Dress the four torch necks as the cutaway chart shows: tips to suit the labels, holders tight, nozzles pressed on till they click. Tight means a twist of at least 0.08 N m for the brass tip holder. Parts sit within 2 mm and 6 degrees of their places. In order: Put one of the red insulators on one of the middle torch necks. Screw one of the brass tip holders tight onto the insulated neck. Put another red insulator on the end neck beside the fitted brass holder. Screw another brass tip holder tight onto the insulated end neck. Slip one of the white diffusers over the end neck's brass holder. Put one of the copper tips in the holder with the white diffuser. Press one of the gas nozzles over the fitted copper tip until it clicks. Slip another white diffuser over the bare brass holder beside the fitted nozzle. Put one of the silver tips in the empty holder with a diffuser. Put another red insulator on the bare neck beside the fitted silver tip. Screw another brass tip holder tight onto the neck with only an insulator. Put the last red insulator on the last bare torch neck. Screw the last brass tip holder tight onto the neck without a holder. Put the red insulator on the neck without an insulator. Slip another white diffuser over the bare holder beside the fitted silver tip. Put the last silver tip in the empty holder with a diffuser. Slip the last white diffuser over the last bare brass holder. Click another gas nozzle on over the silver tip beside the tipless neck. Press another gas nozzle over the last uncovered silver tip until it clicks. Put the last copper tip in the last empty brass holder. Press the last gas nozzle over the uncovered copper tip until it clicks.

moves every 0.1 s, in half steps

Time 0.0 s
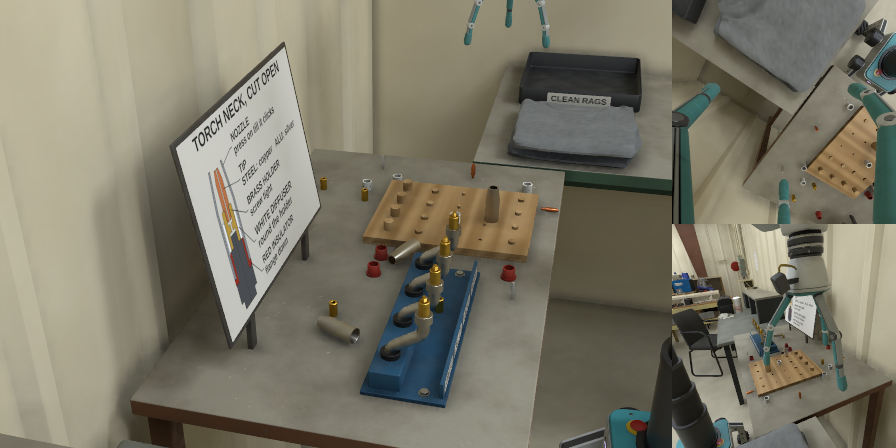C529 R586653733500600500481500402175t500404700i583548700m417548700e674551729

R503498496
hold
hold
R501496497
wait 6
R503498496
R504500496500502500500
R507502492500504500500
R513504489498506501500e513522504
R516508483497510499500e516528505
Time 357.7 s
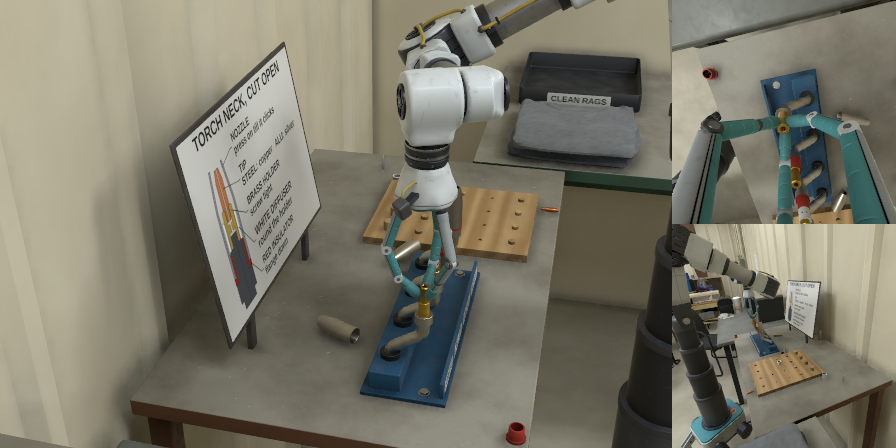C529 R523681519500600500446500584009t500488699i510504698m492506698e534623609

R504500498501510502500t501512496i477493490m510483493
R504500498500520500500
R504500498500528500500
R504500498500532500500
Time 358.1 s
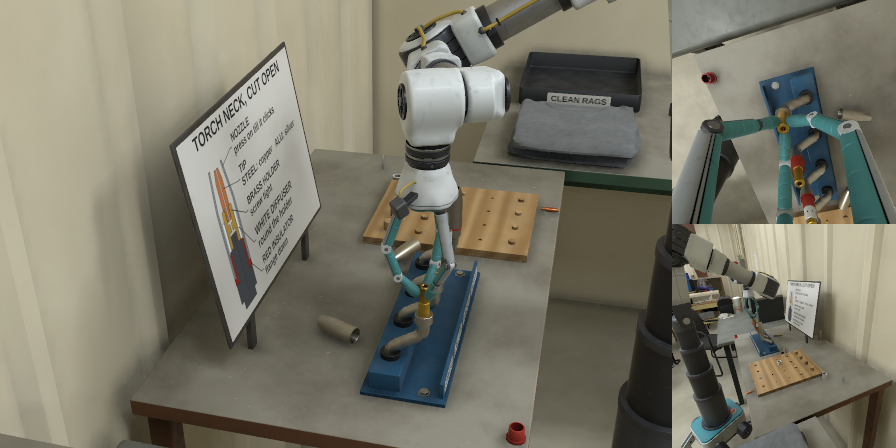C529 R523681519500600500453500588009t500488699i510503698m492506698e535624609

R504500498500526500500t501512496i477494490m509482494
hold
hold
hold
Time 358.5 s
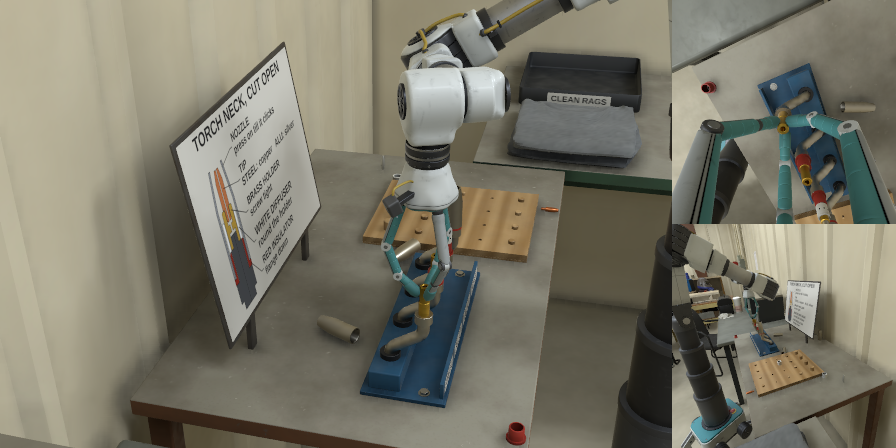C529 R523681519500600500463500593009t500488699i510503698m492506698e536625608

Rt501512496i476495490m509481493
Rt501512496
Rt501509497i482496493m509489495
Rt500503499i494499498m502495499
Rt500499500i501500500m499500500
Rt500499500i501501500m498500500
Rt500498500i501501500m498500500
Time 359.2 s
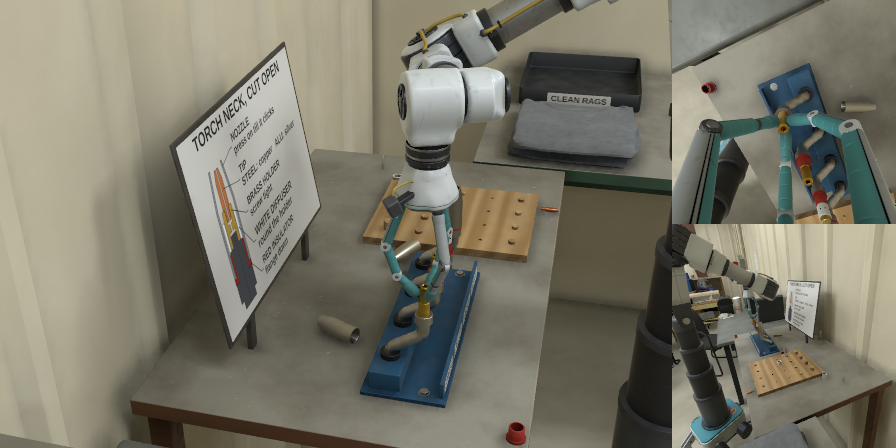C529 R523681519500600500463500593013t500486699i512504699m491508699e536625608

R502498499t500498500i501501500m498500500
Rt500495500i504503500m494502500
Ri504505500
Rt500497501i503504501m495502501
hold
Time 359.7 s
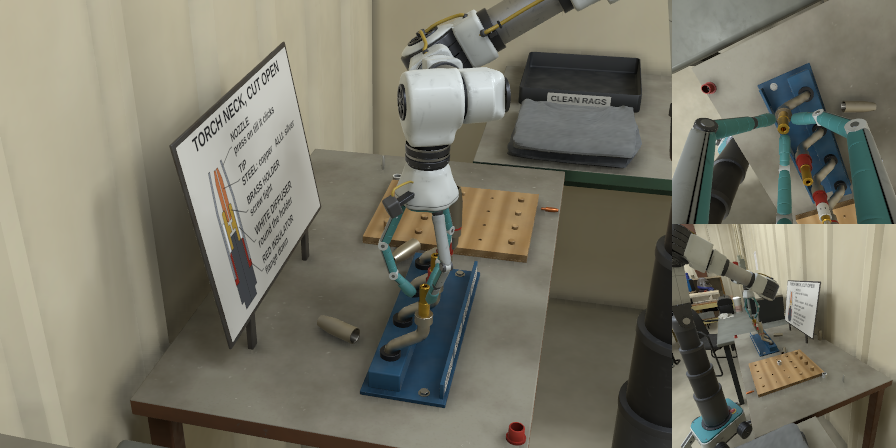C529 R523681519500600500463500593025t500481699i516509699m485510699e536625608

Ri501501501
R502494499
R502488499
R502470499
R504454496500496500500
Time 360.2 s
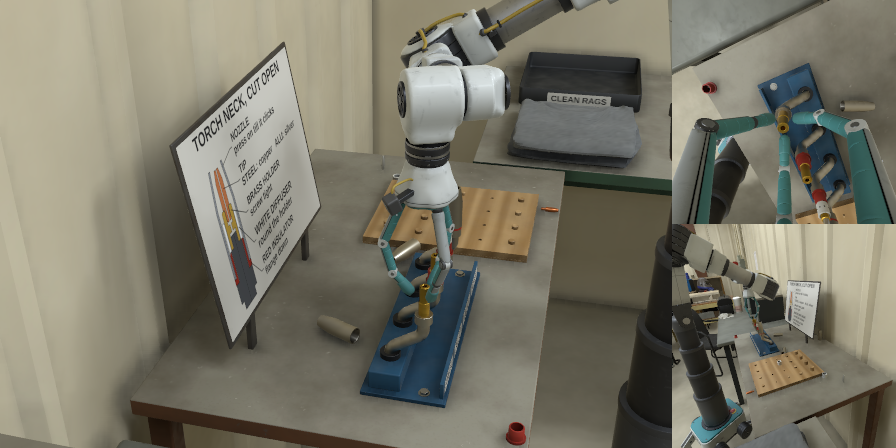C529 R523679519500600500463500593026t500480700i517510700m484510700e535624608

R510456484500482500500
R521472470500464500500t500498500i502501500m497501500e486476476
R538502452500436500500t500496500i503502500m496502500e488482463
R554530437500410500500e492488453
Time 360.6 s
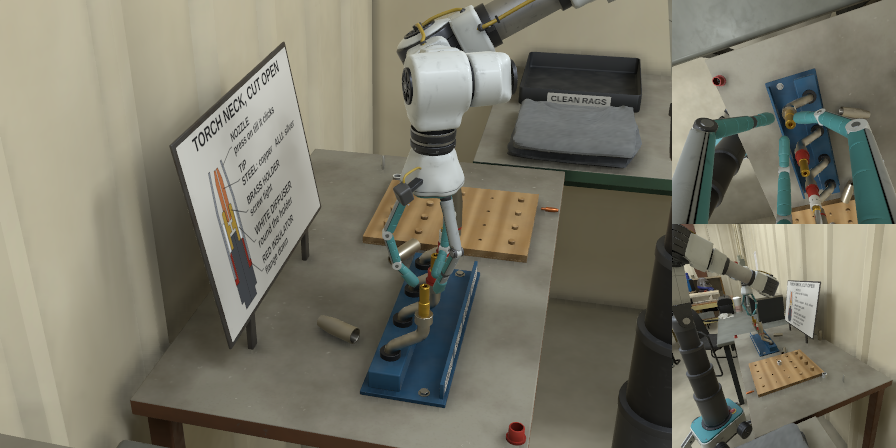C529 R525675516500600500449500586031t500478700i519510700m481511700e533621605

R563554428500390500500e497496445
R568568426500378500500e502500441
R569580428500372500500e505502439
R570584429498368501500e508504440
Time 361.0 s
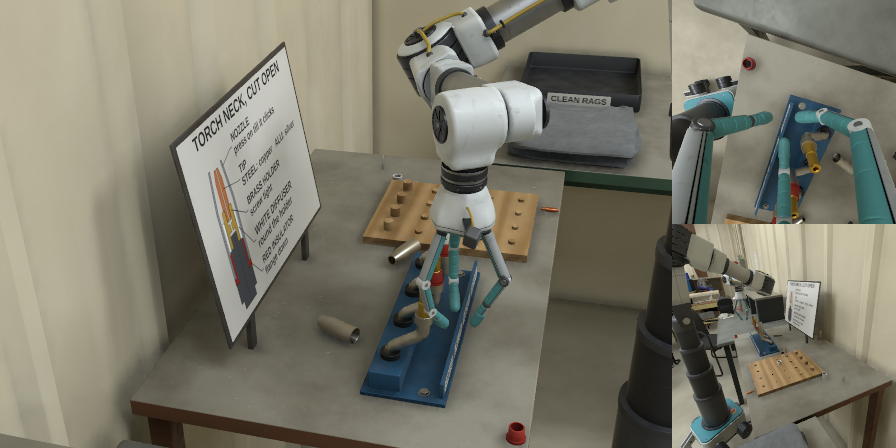C529 R535684505500600501408500540034t500476700i520511700m480512700e533621595

R569588432498368501500e509502437
R570588434498368501500e511502436
R568588435500370500500e513502433
R565584438499378498500e517502431
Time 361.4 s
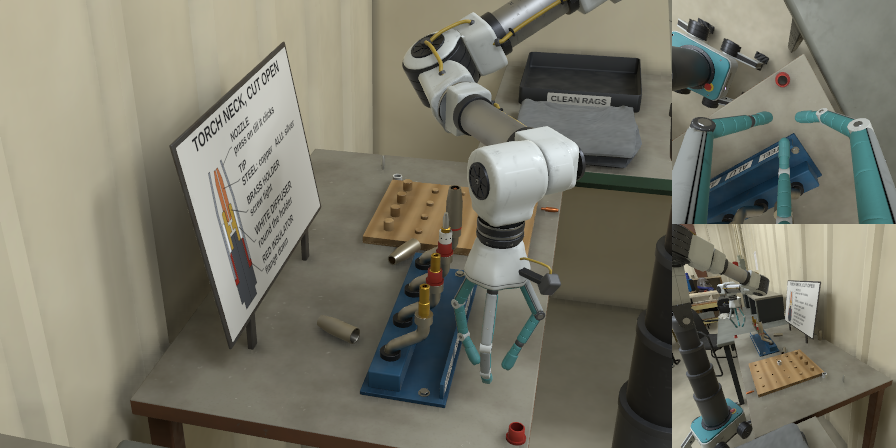C529 R545699494500600501405500470034t500476700i520511700m480512700e535621585

R556572447499404498500
R545556460497432499500
R529536474498462501500
hold
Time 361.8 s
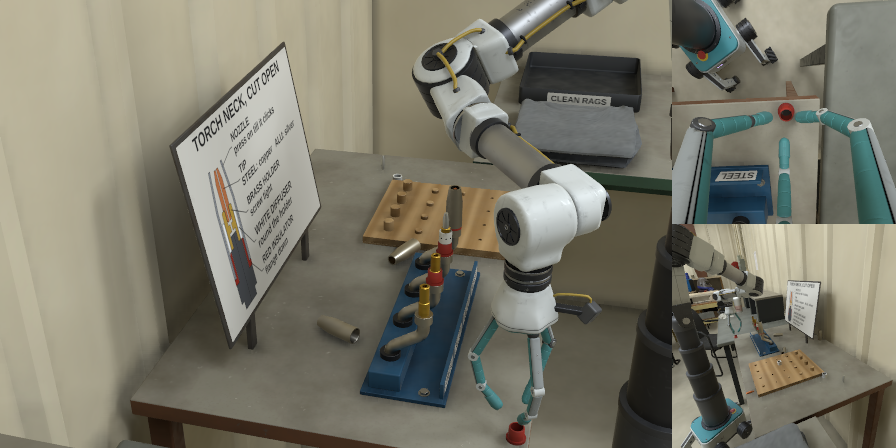C529 R553709487500600500427500432034t500476700i520511700m480512700e538622576

hold
hold
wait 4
R503500501
hold
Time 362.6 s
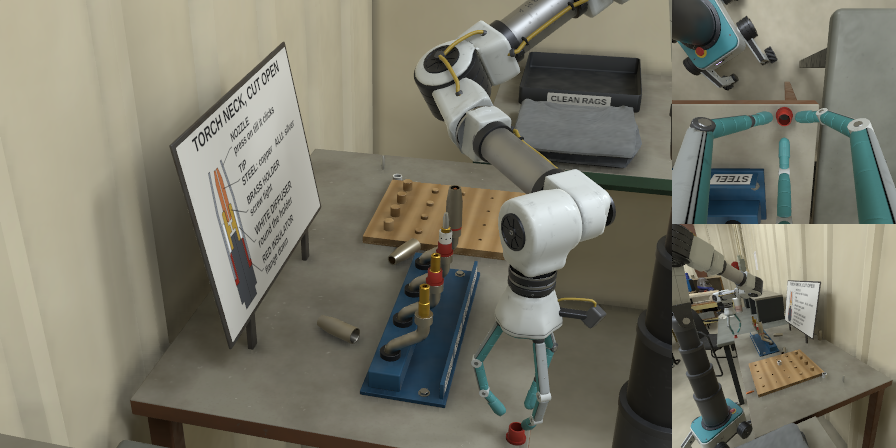C529 R553710487500600500429500430034t500476700i520511700m480512700e538622576

hold
hold
hold
R501518497
R501536497t500501500i499500500m500499500
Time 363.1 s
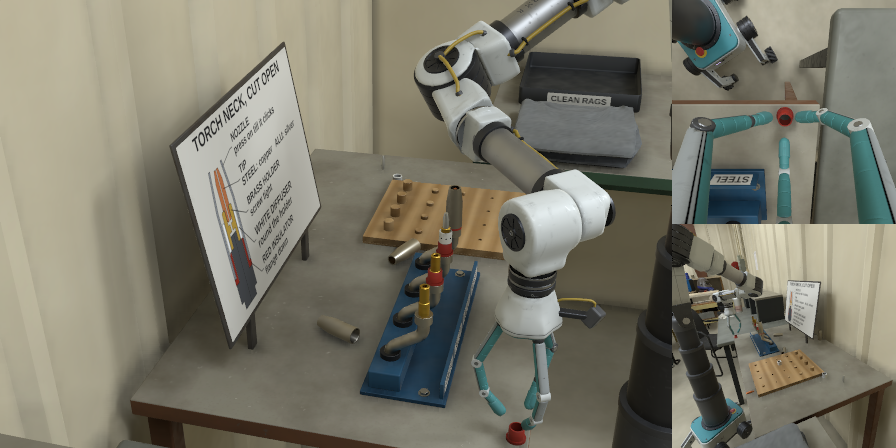C529 R553710487500600500429500430034t500476700i520511700m480512700e538623576

R501546497t500505498i493496498m506496498
R501544497t500501500i499499500m502499500
R501530497
Rm498501501
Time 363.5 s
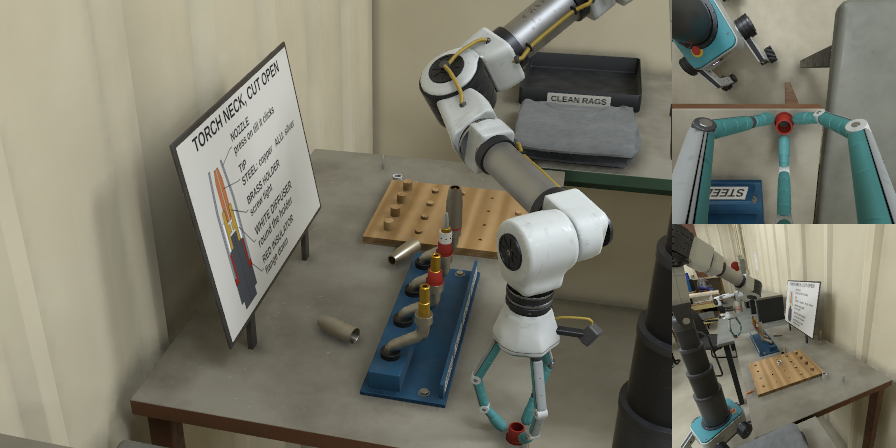C529 R553717487500600500429500430029t500478699i518510699m482511699e541626575

Ri501501500
Rt500503500i497499500m502498500
Rt500505500i495498500m504498500
Rt500505500i495497500m504498500
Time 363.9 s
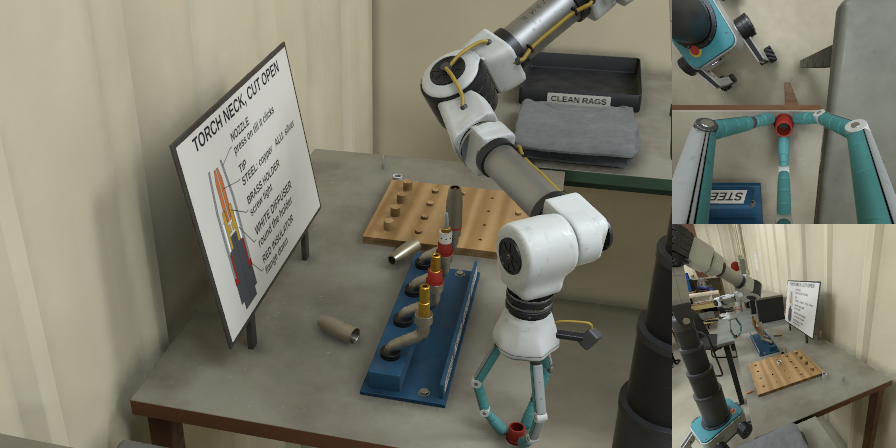C529 R553718486500600500429500430025t500481700i516509700m484509699e541626575

Rt500505500i495497500m504498500
Rt500505500i495497500m504498500
Rt500501500i499499500m501500500
Rt500505498i494496497m506496497
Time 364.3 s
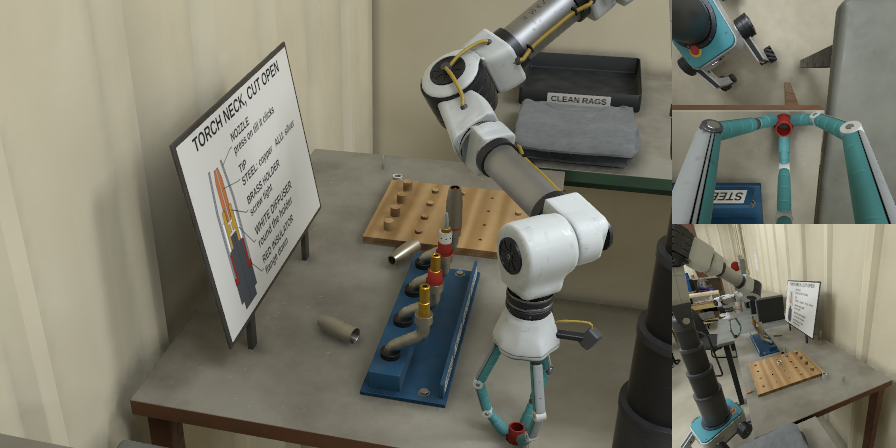C529 R553718486500600500429500430019t500484700i513508700m486508700e541626575

Rt500509496i488493495m511493495
R502498499t500512496i485491494m514491495
R502486499t500511496m514492495
R502472499
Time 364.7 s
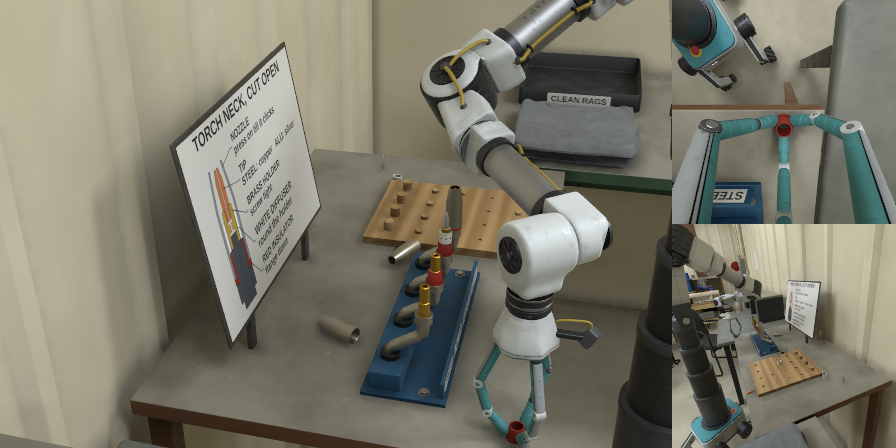C529 R553717486500600500429500430017t500486699i512507700m487508699e541626575

R502454499i486492494
R502448499t500510497e483474502
R502458499
R502474499
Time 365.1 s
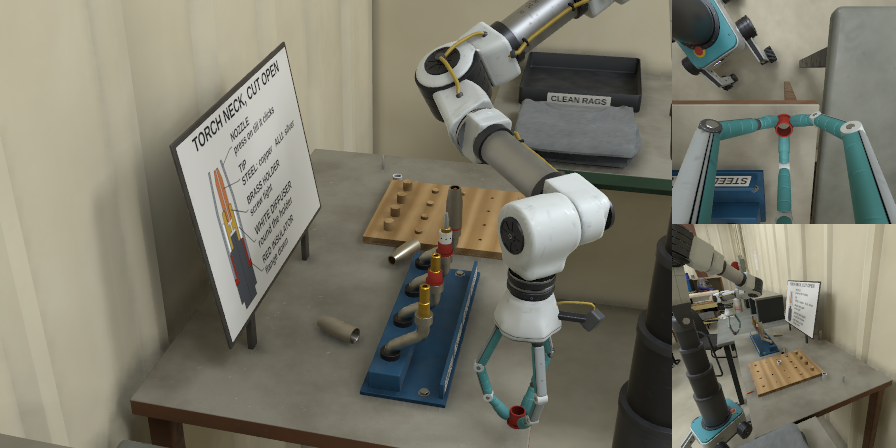C529 R553710486500600500429500430017t500486699i512508699m487508699e539623576

hold
hold
hold
hold
R494476510
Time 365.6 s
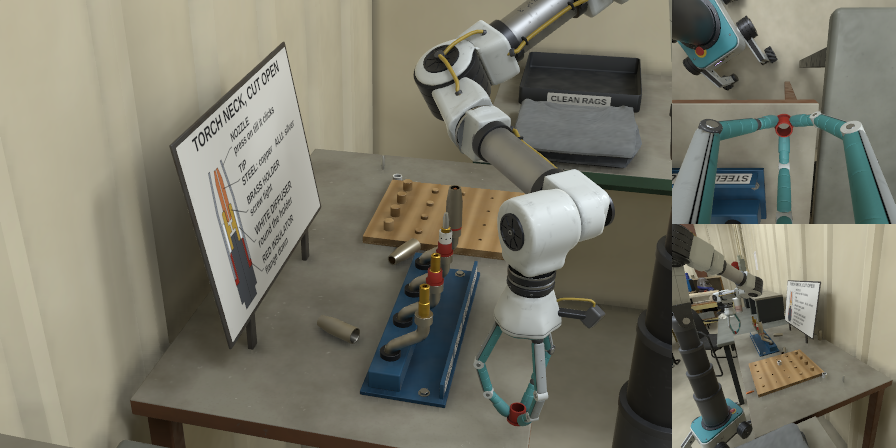C529 R553710487500600500429500430017t500486699i512508699m487508699e538622576

R482450522
R462424541
R448408557
R436398568499500498500
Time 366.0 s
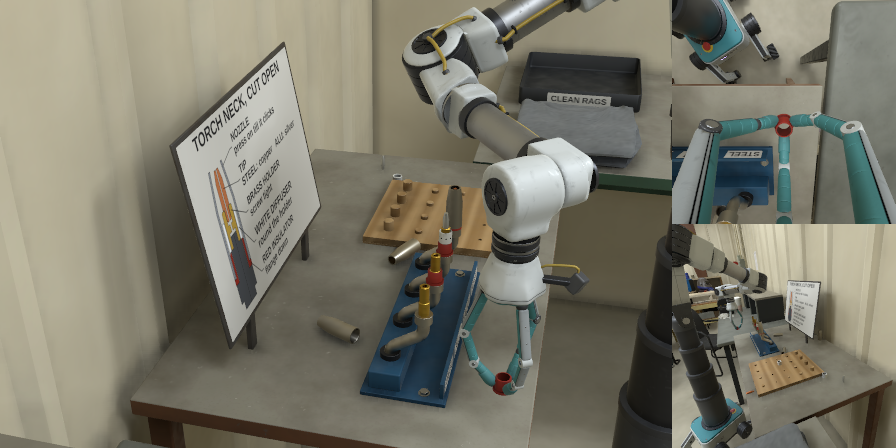C529 R548700492500600500429499430017t500486699i512508699m487508699e534618582

R432394574e456436587
R429392578499500498500e460432589
R429392578e465430591
R429396578498500501500
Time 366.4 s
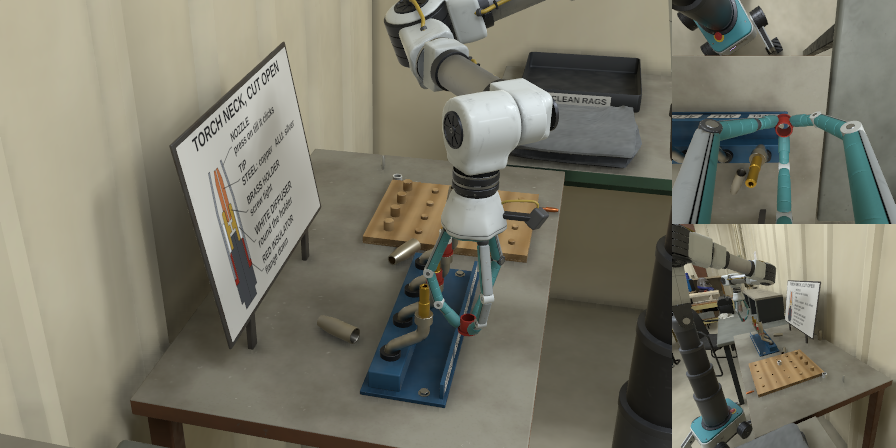C529 R536682505500600498428499430017t500486699i512508699m487508699e527608596

R431404577
R437426572
R445450561
R461486542
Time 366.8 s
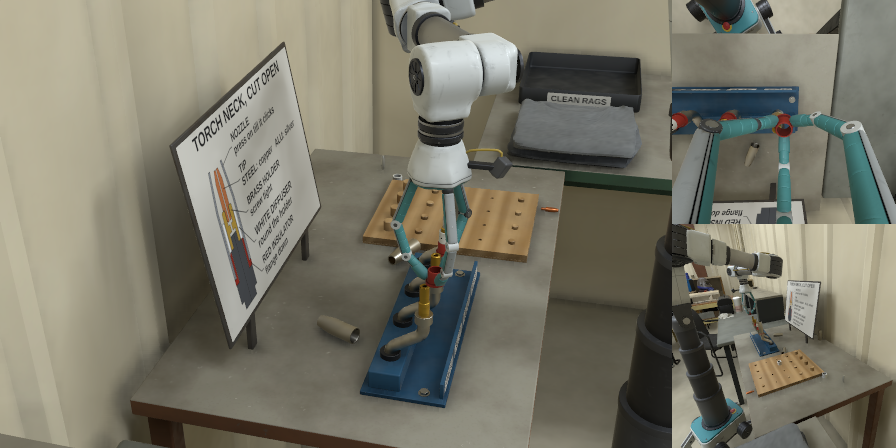C529 R526671516500600497429498430017t500486699i512508699m487508699e525600609

R478514527
R490522512
hold
hold
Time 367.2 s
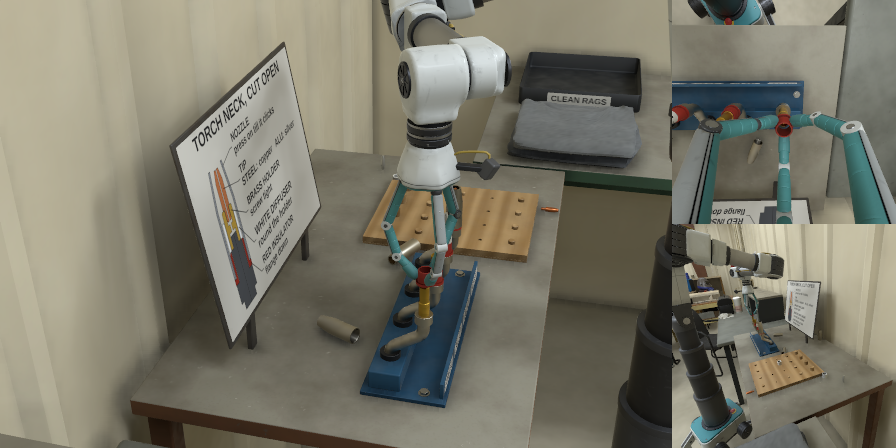C529 R523674519500600498429499430017t500486699i512508699m487508699e525601612

R502500499
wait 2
R502500499
R502502499501500502500
R502506499
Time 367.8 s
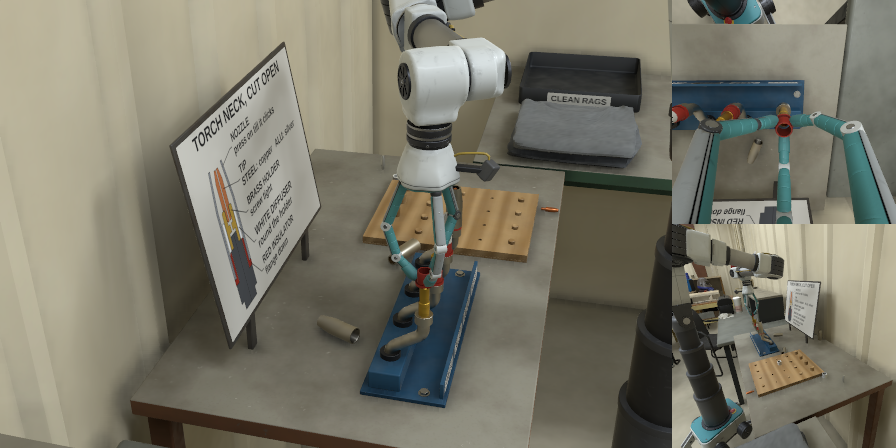C529 R523674519500600498429498430017t500486699i512508699m487508699e526601612

R502510499
R502512499
R502512499
R502512499
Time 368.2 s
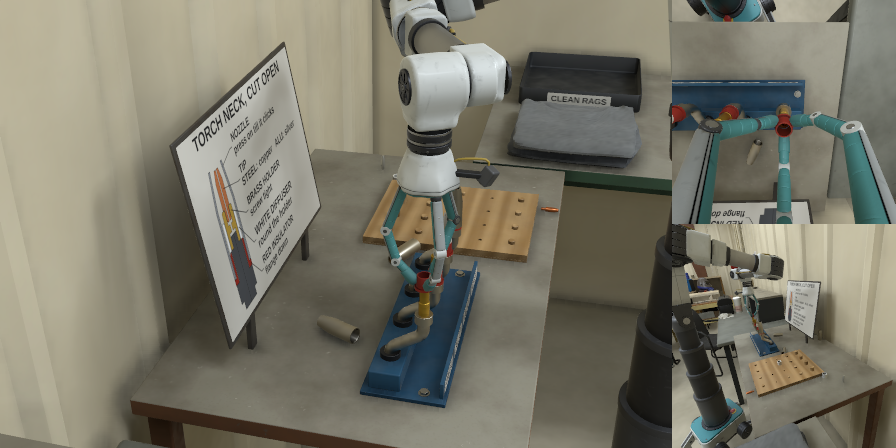C529 R523676519499600498429498430017t500486699i512508699m487508699e526602612

R502512499
R504514498
R504514498
R504514498t500509497m515492494
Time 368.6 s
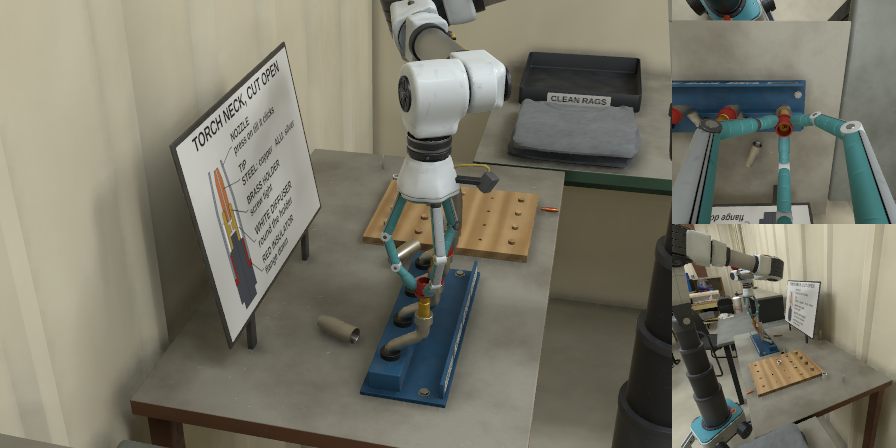C529 R523679519499600498429498430017t500486699i512508699m487508699e526603612

R502512499
R502512499
R502512499
R504514498
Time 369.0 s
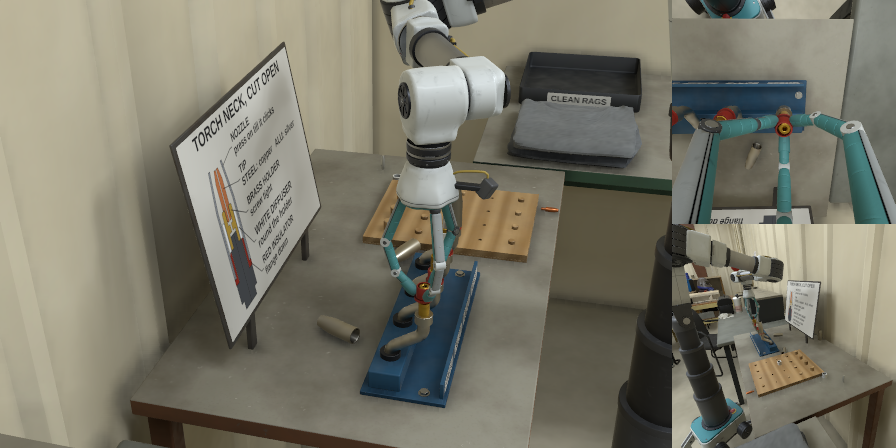C529 R523681519499600498429498430017t500485699i512507699m487508699e527604612

R504514498
R503514496
R503512496
R502512499
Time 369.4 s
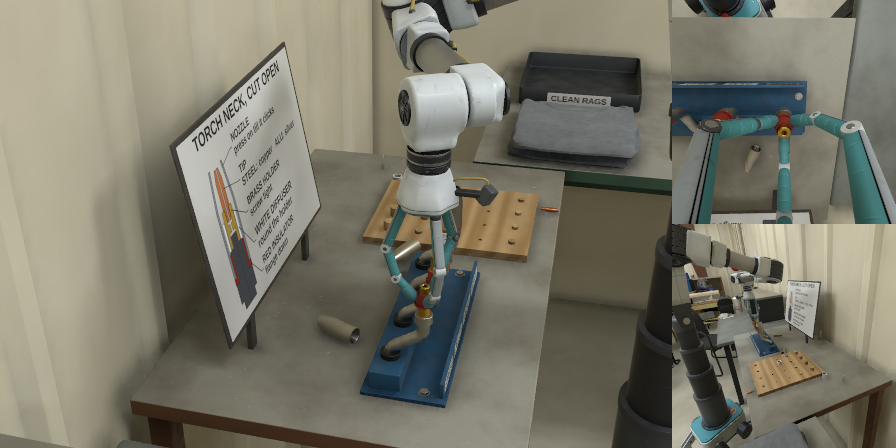C529 R523683519499600498429498430017t500485699i512507699m487508699e527606612

R502512499
R502514499
R502514499
R504514498
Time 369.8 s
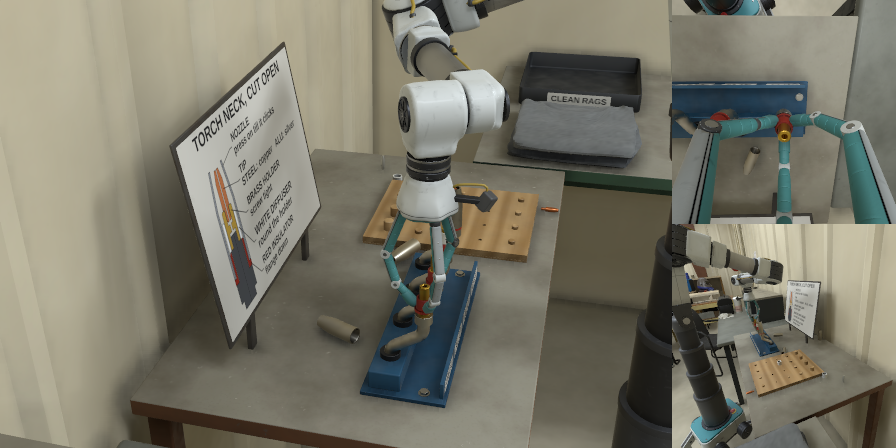C529 R523686519499600498429498430017t500485699i512507699m487508699e527607612

R504512498e500498504
R504510498e500498504
hold
hold
R502500499
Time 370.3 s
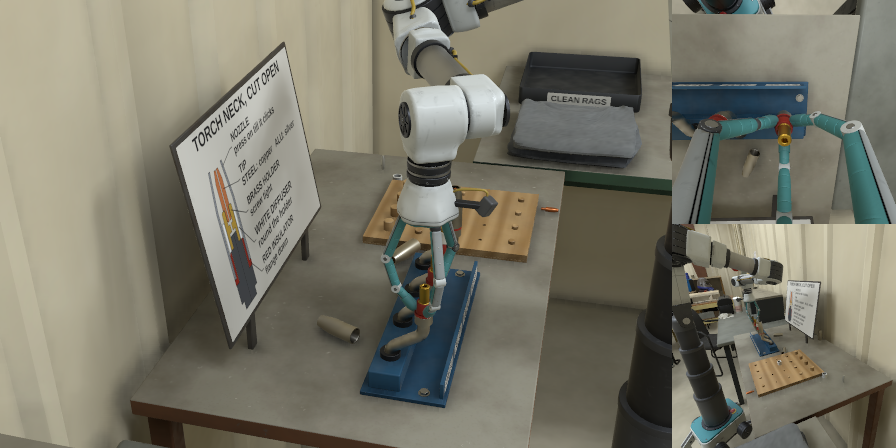C529 R523687519499600498429498430016t500485699i513507699m487508699e527607611

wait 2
Rt500505499i492496498m507496498
Rt500501500i499500500m500500501
Rt500499500i501500500m499500500
Rt500498500i501501500m499501500
Ri501501499m498501499
Rt500497500i502501500m498501500
Rt500494500i506503500m495503500
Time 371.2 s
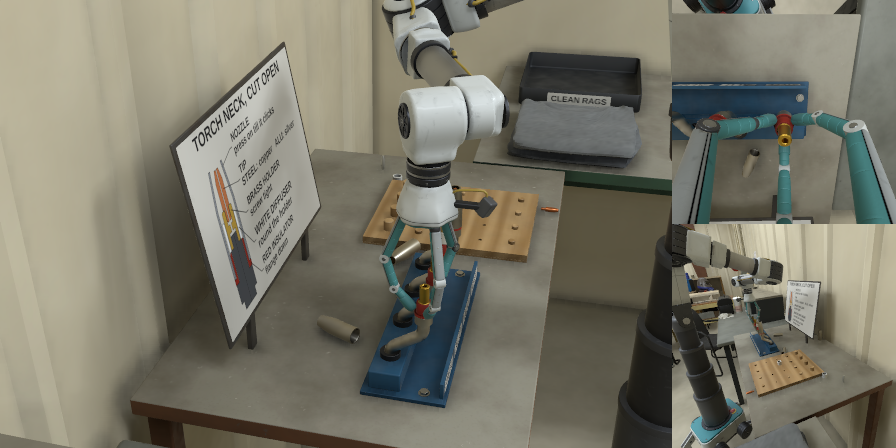C529 R523688519499600498429498430023t500482699i515509699m484509699e527607612

hold
Rm496502500
Rt500499500
R504496498
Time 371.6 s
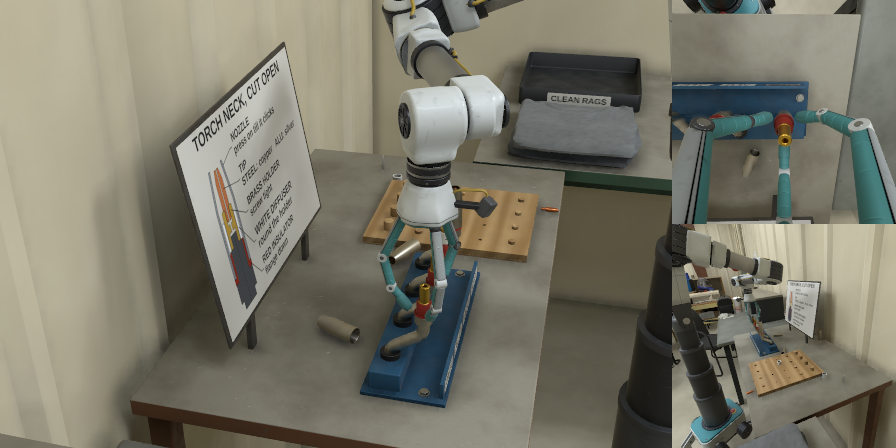C529 R523687519499600498429498430034t500477699i520511700m480512699e527607612

R504492498
R502476499
R502450499
R501430502
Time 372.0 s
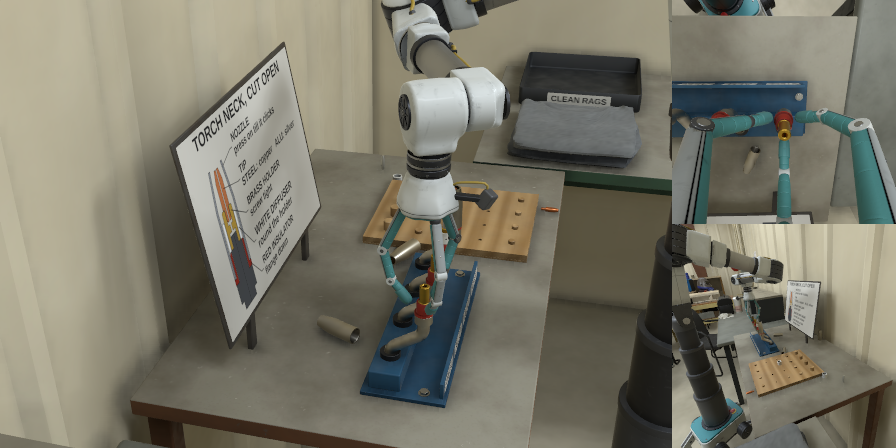C529 R523683519499600498429498430034t500477699i520511700m479512699e527606612

R501420506
R499428525500496500500t500502499i497498499m503498499
R499448552500494500500t500506499i491495498m508495498
R498470586500490500500t500501500i498499500m501499500
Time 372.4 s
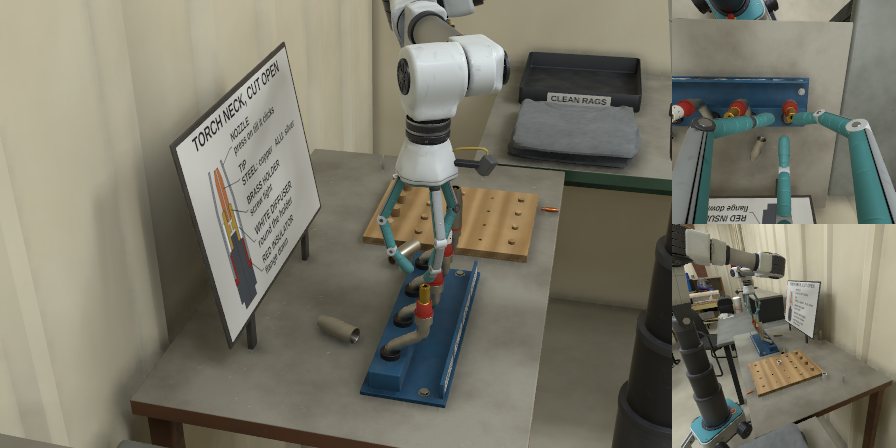C529 R523673524499600498430498429023t500481698i515508698m484509698e526600616

R497482615500486500500t500498501i503502501m497501501e520474615
R497492636500484500500
R499498646502482499500m498501501
R501506649502482499500
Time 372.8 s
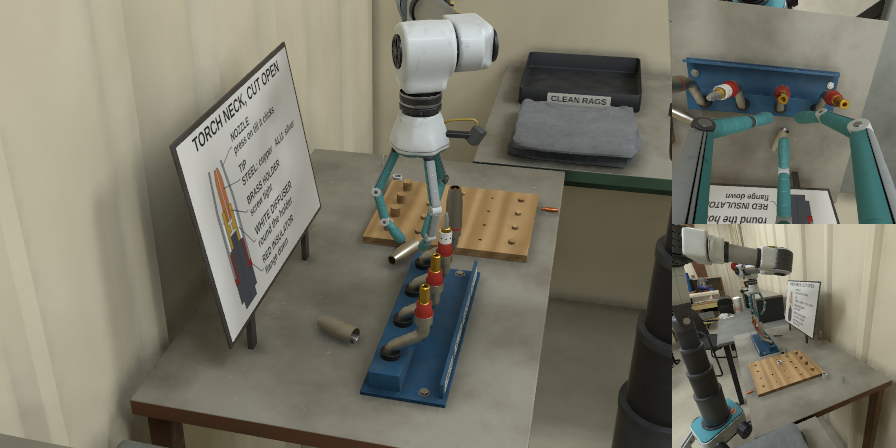C529 R522672545499600498436497423032t500477699i519511699m480511699e530597635

R501512649503482501500
R501518649503482501500
R503524648503482501500
R505530648502482499500
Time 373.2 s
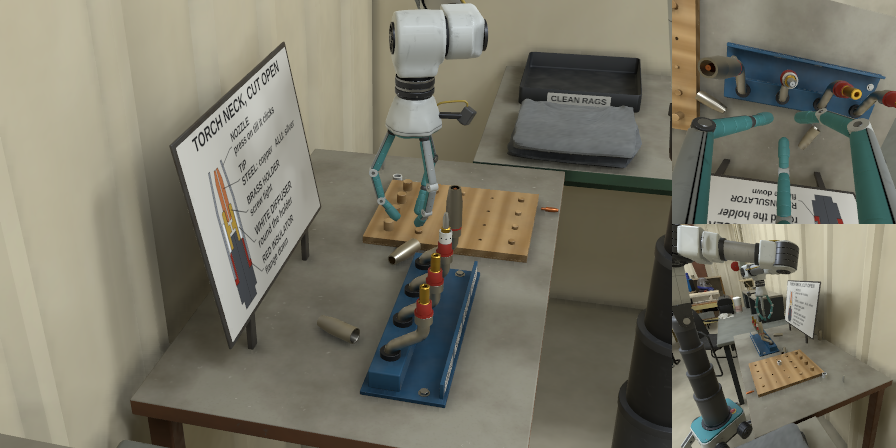C529 R521675569499600498444498417032t500477699i519511699m480511700e541595656

R506534647502482499500
R505534648502482499500e599472609
R505536649502482499500e602466601
R505534648503482501500e604466591
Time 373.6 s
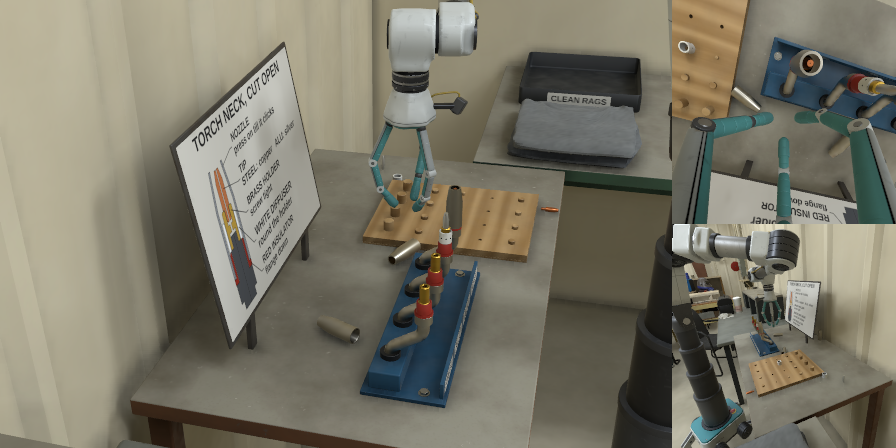C529 R522681592500600498453498412032t500477699i519511699m480511700e556591674

R506536647503482501500e604464582
R506536647503482501500
R505536648500482500500
R505536648500482500500
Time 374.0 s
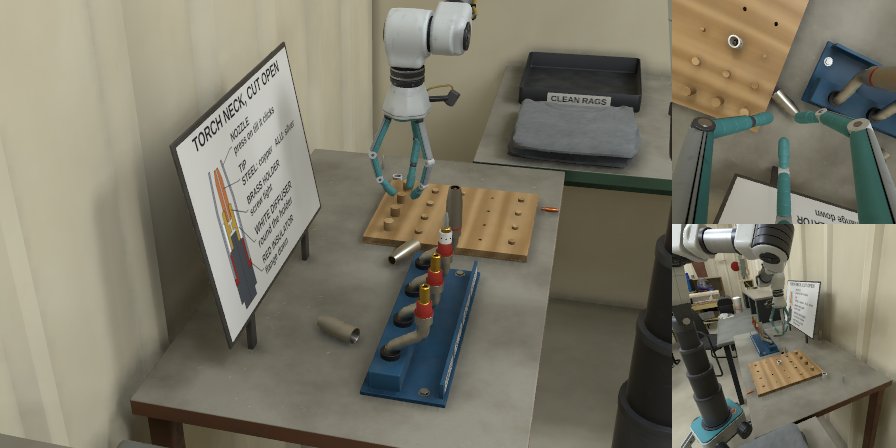C529 R522687616500600499462499408032t500477699i519511699m480511700e571586686

R505534648500482500500
R505534648503482501500
R505534648503482501500
R505536648503482501500
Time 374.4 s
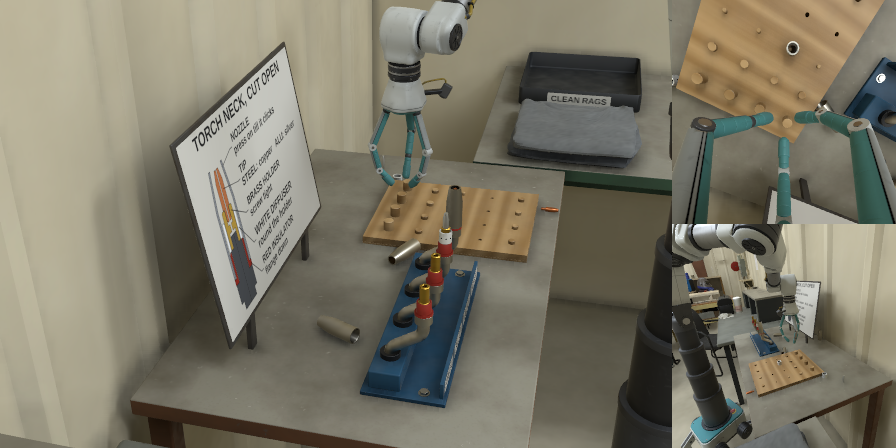C529 R523693639500600499471499404032t500477699i519511699m480511700e585581692

R505536649501482502500
R505536649501482502500
R505534649501482502500
R505534648502482499500
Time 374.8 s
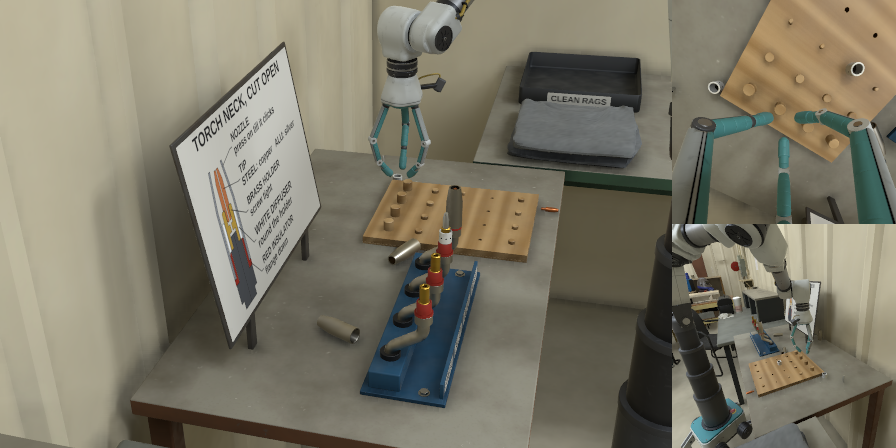C529 R523699663500600499481499402032t500477699i519511699m480511700e593576695

R505536648502482499500
R505536643503482501500
R505538636503484501500
R507536617503486501500
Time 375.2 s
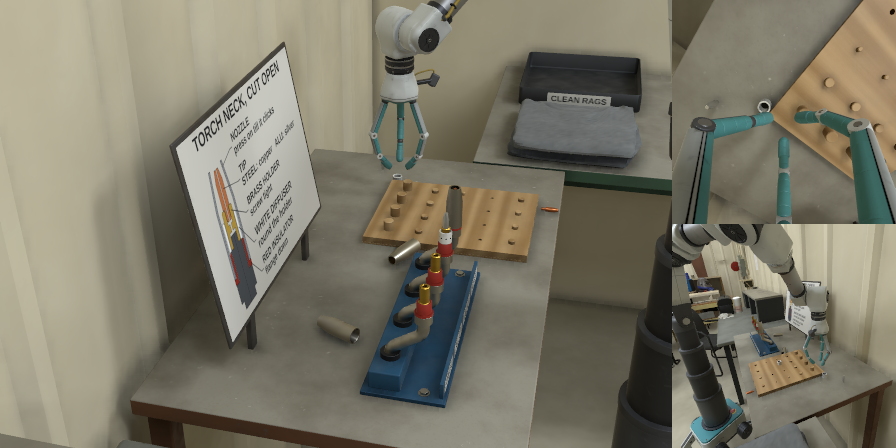C529 R524706685500600499490499400032t500477699i519511699m480511700e595575696

R505536589
R505528558
R503516532
hold
